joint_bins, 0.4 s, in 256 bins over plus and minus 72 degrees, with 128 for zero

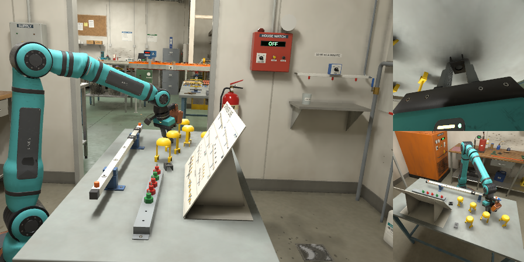R joints -48 1 111 3 51 -12, 483 493 18, 16 25 -96, -85 52 0, 28. Camera 865 -1007 446, -16 96 -24, 98 17 4

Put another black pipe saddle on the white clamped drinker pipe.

129 125 126 129 134 124 43
